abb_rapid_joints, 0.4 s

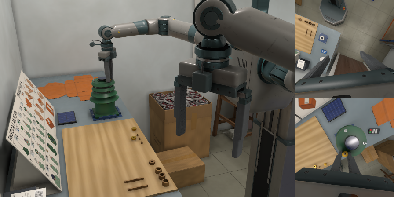R joints 104 78 -107 86 -87 87 42, 533 -637 229, 0 0 -100, -56 -83 0, 23. L joints 126 72 -100 106 -72 110 -111, 478 477 438, 0 0 -100, -54 84 0, 128. Torso joints 765. Base. Camera 748 1001 770, -24 -90 -38, -96 26 -2
T_ROB_R: MoveAbsJ [104.5,77.5,-106.8,85.9,-86.5,87.5,42.1], vmax, fine, tool0;
T_ROB_R: g_MoveTo 23.3;
T_ROB_L: MoveAbsJ [126.0,72.2,-99.6,106.4,-72.2,110.2,-110.6], vmax, fine, tool0;
T_ROB_L: g_MoveTo 128.0;
Set_torso [765.0];
Set_base [0.0,0.0,0.0];

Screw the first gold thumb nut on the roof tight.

T_ROB_R: MoveAbsJ [103.5,76.9,-105.6,85.6,-86.8,87.9,97.8], vmax, fine, tool0;
T_ROB_R: g_MoveTo 0.0;
